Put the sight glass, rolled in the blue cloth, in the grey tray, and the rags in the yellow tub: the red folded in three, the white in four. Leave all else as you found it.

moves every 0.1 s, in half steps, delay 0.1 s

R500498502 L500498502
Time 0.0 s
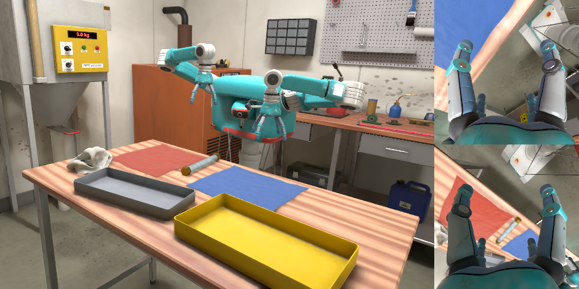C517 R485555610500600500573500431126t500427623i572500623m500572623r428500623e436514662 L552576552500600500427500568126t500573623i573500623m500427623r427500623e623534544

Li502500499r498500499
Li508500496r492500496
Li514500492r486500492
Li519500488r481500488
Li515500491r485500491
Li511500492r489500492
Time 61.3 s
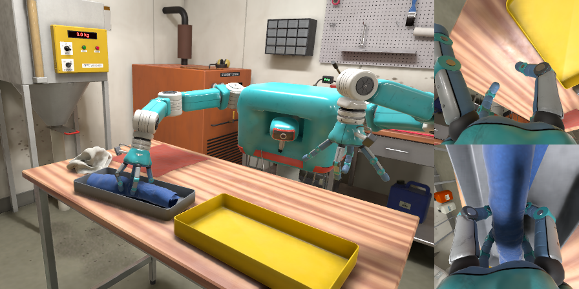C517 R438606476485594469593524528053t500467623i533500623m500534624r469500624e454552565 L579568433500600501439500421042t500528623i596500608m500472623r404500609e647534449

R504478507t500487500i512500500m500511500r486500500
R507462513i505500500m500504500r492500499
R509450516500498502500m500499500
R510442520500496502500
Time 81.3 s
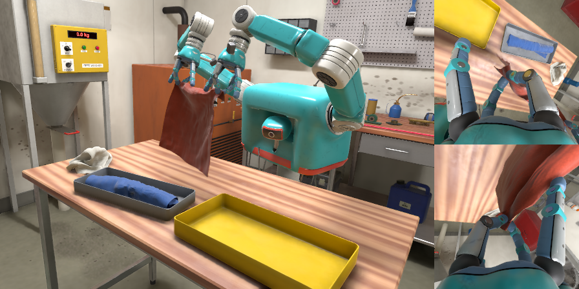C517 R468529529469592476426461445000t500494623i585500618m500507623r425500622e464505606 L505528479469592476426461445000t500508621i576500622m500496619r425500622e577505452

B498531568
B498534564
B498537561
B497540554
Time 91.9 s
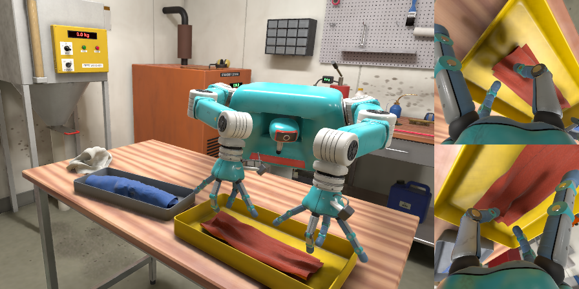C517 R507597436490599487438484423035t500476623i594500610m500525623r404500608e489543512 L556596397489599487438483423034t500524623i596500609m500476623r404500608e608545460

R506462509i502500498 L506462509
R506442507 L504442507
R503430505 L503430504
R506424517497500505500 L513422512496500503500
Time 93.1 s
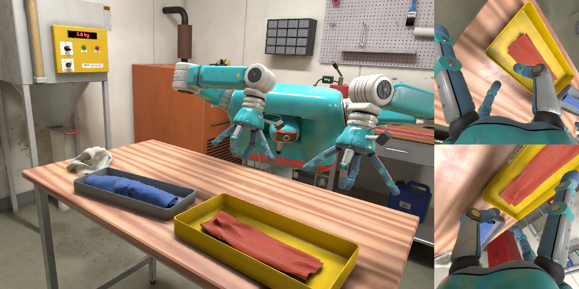C517 R519567458478593471442464427035t500476623i594500611m500525623r404500608e475523520 L575566414477593471442463427034t500524623i596500609m500476623r404500608e648532460

R508490517 L513490514
R501496506500500502500
hold
hold
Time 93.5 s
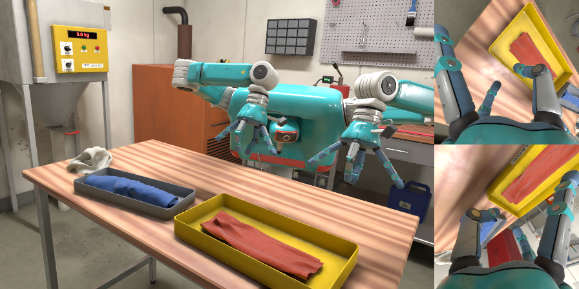C517 R520566461476592469443461428035t500476623i594500611m500525623r404500608e475521521 L577565416476592469443461428034t500524623i596500609m500476623r404500608e655531462

hold
hold
L498496500
hold
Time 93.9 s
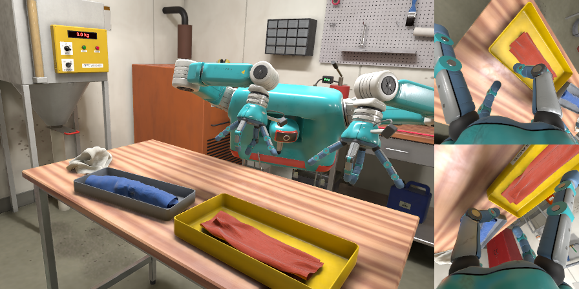C517 R520566461475592470443461428035t500476623i594500611m500525623r404500608e475521521 L577565416476592469443461428034t500524623i596500609m500476623r404500608e655531462

hold
hold
R482496512502496500500
R460496524504490501500e456496523
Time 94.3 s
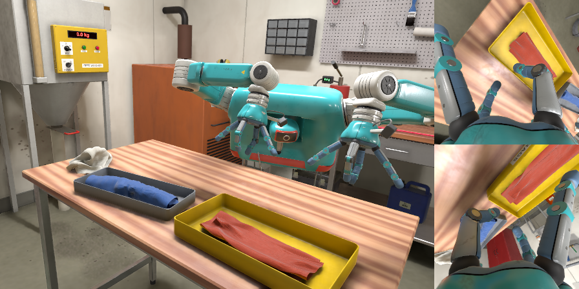C517 R520566462476592470443461428035t500476623i594500611m500525623r404500608e475521521 L577564416476592469443461428034t500524623i596500609m500476623r404500608e654531461

R432496538506482501500e430498539
R412498551509478502500e413502554
R396498560511474502500e402506571
R388496564511472502500e405506583
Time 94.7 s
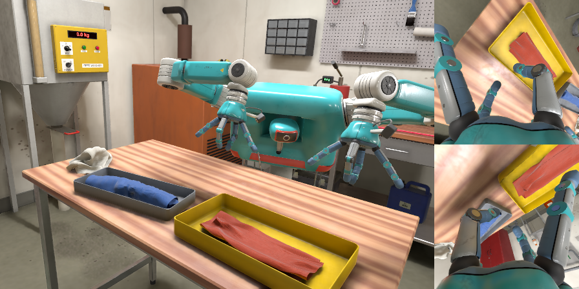C517 R504566470479593472454465419035t500476623i594500611m500525623r404500608e461520529 L577565416476592469443461428034t500524623i596500609m500476623r404500608e654531461

R385496566511470502500e409508594
R385498566511470504500e420510600
R385496566513470503500e433510601
R385496564513470503500e444508605
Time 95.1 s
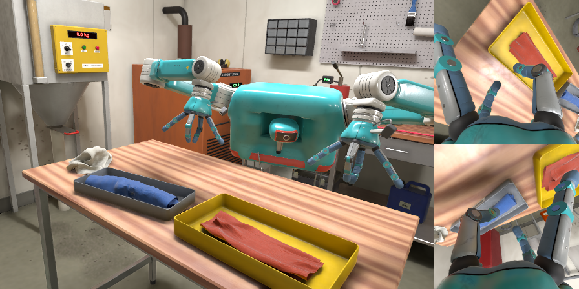C517 R479566484483595475474471408035t500476623i594500611m500525623r404500608e442522548 L577565416476592469443461428034t500524623i596500609m500476623r404500608e654531461

R385498564513472503500
R385502566513472502500
R386502562511472502500
R386506560511474502500m500501500
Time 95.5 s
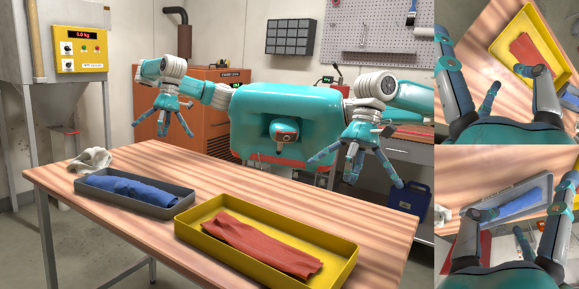C517 R454566498487597481494480402035t500476623i594500611m500525623r404500608e432524571 L577564416476592469443461428034t500524623i596500609m500476623r404500608e654531461

R387510558510474500500t500504499i502500499m500495499r501500501
R387514556510476500500t500501500i502500498m500499501r500500501
R389520555510478500500t500503499m500496499r501500501
R388522553508478498500t500499500m500501500r500500499e501500547
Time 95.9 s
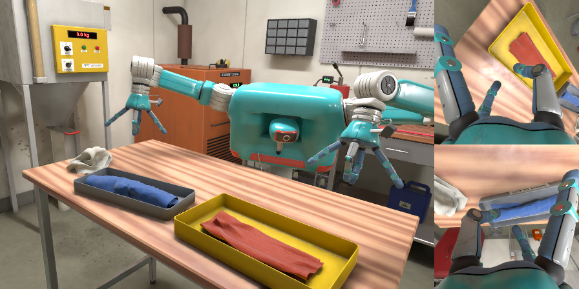C517 R430570511491599486512487402031t500478623i595500610m500523623r404500608e429526589 L577564416476592469443461428034t500524623i596500609m500476623r404500608e654531461

R390526551508480498500i501500499
R392528549508482498500t500499500m500500501
R392530549508482498500t500504499i498500502m500494499r499500499
R392530549507480496500t500500501i501500500m500500501r497500497
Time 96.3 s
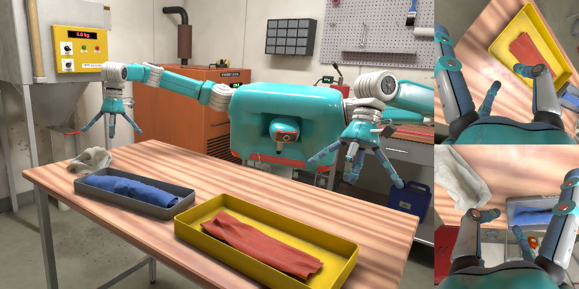C517 R406576522495599491526492404032t500477623i596500609m500523623r407500611e429527596 L577564416476592469443461428034t500524623i596500609m500476623r404500608e654531461

R392530549507480496500r498500498
R393530546508482498500t500499501m500502501r498500498
R399528545508484498500
R408526541508484498500r496500496
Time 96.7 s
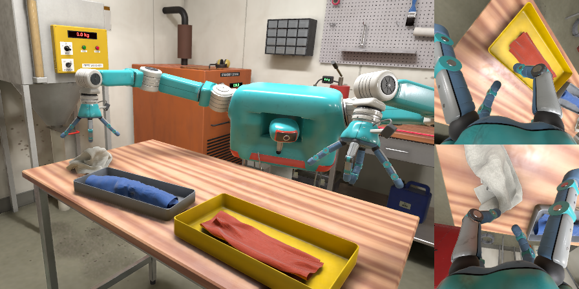C517 R383583532499600496539497408031t500478623i595500609m500522623r408500612e428531593 L577564416476592469443461428034t500524623i596500609m500476623r404500608e654531461

R429520531506488499500
R451512522504492499500
R476502513
R493498506
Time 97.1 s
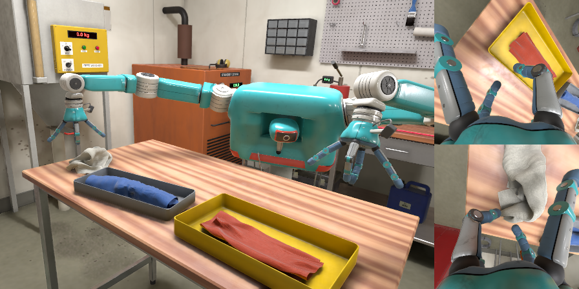C517 R369587539501600500546500411030t500478623i595500610m500522623r408500612e427537583 L577565416476592469443461428034t500524623i596500609m500476623r404500608e654531461

hold
hold
R502518502500490502500e500498508
R505540503500480502500
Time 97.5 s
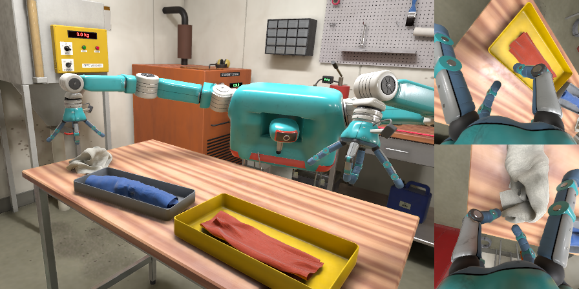C517 R369588539500600500547500412030t500478623i595500610m500522623r408500612e427537582 L577564416476592469443461428034t500524623i596500609m500476623r404500608e654531461

R506554507500476500500
R506560507498474500500
R505560505498472500500
R505554505500476500500
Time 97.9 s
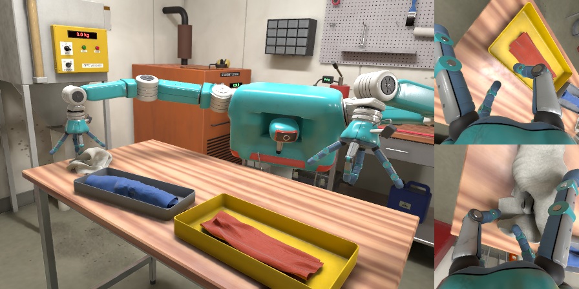C517 R370600540500600500562500422030t500478623i595500610m500522623r408500612e426540585 L577565416476592469443461428034t500524623i596500609m500476623r404500608e654531461

R505544503500484500500
R502532502
R502524500
R502520502
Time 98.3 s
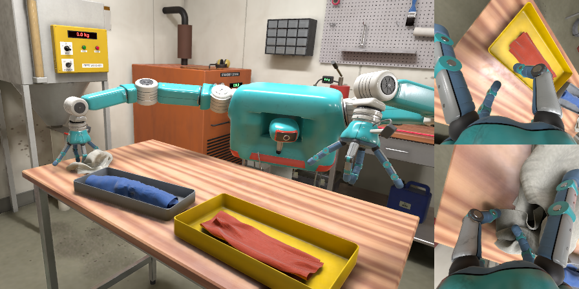C517 R371609540500600500570500428030t500478623i595500610m500522623r408500612e426544586 L577564416476592469443461428034t500524623i596500609m500476623r404500608e654531461

R500512502
hold
hold
hold
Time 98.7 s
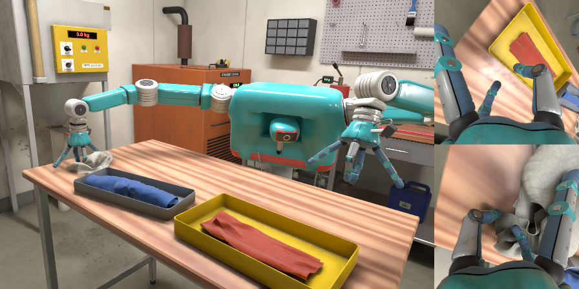C517 R371611540500600499570500428029t500479623i595500610m500522623r408500612e426545585 L577564416476592469443461428034t500524623i596500609m500476623r404500608e654531461

Rt500504500m500496500
Rm500495500
Rt500504500
Rt500504500m500496500
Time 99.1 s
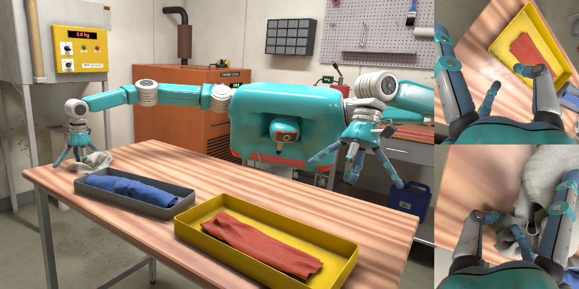C517 R371611540500600499570500428023t500482623i595500610m500519623r408500612e426545585 L577564416476592469443461428034t500524623i596500609m500476623r404500608e654531461

Rt500504501m500496501
Rm500496501
Rt500503501m500496501
Rt500504500m500495500
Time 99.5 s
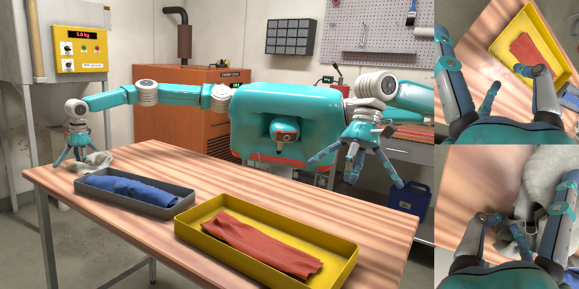C517 R371611540500600499570500428014t500487623i595500610m500515623r408500612e426545585 L577564416476592469443461428034t500524623i596500609m500476623r404500608e654531461

Rt500504500m500495500
Rt500504500m500495500
Rt500504501m500496501
Rt500503501m500496501
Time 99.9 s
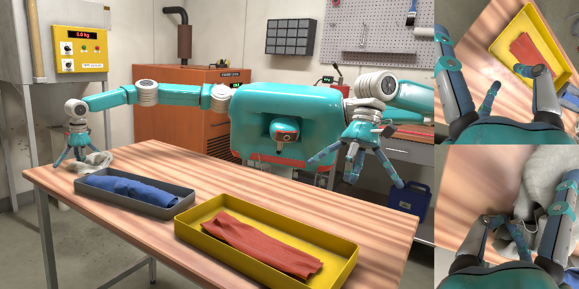C517 R371611540500600499570500428002t500493622i595500610m500508623r408500612e426545585 L577564416476592469443461428034t500524623i596500609m500476623r404500608e654531461

Rt500504500m500500501
Rt500505497i501500499m500492496
Rt500515491i499500501m500478486r498500499
Rt500522483i496500503m500468474r501500501
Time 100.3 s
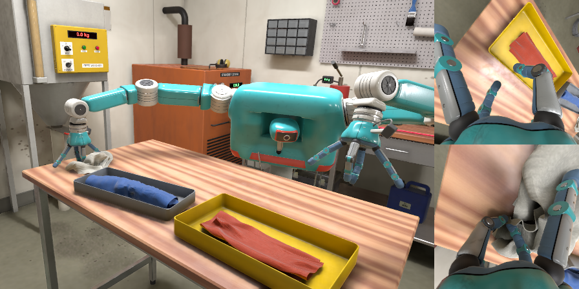C517 R371611540500600499570500428000t500494623i595500610m500508624r408500612e426545585 L577564416476592469443461428034t500524623i596500609m500476623r404500608e654531461

Rt500524482i494500505m500466471r504500503
Ri494500505r506500504
Ri495500504r506500504
Ri495500503r506500504
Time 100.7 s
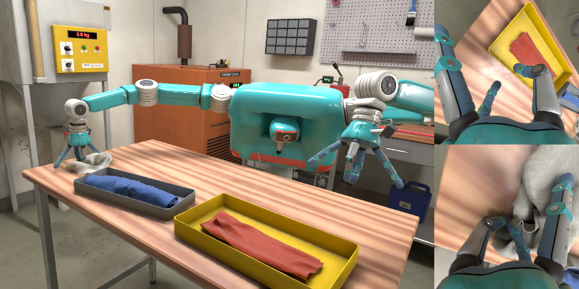C517 R371611540500600499570500428000t500495623i589500614m500507623r412500615e426545585 L577564416476592469443461428034t500524623i596500609m500476623r404500608e654531461

Rr506500504
Ri498500502r506500503
Ri495500503r505500503
Ri494500503r504500502
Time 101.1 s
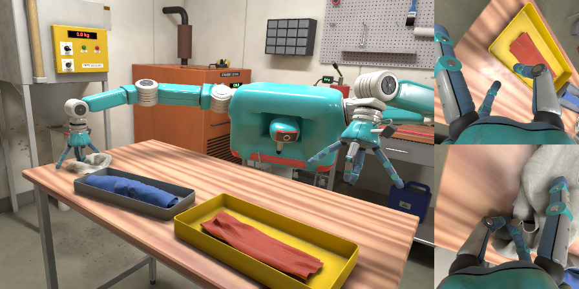C517 R371611540500600499570500428000t500495623i585500617m500507623r419500619e426545585 L577564416476592469443461428034t500524623i596500609m500476623r404500608e654531461

Ri496500502r504500502
Ri496500502r503500501
Ri496500502
Rr502500501
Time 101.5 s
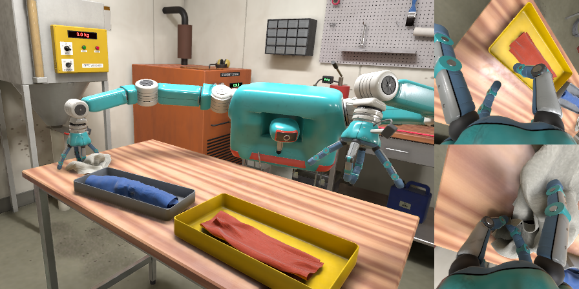C517 R371611540500600499570500428000t500495623i580500620m500507623r423500621e426545585 L577564416476592469443461428034t500524623i596500609m500476623r404500608e654531461

hold
Ri497500501
hold
hold
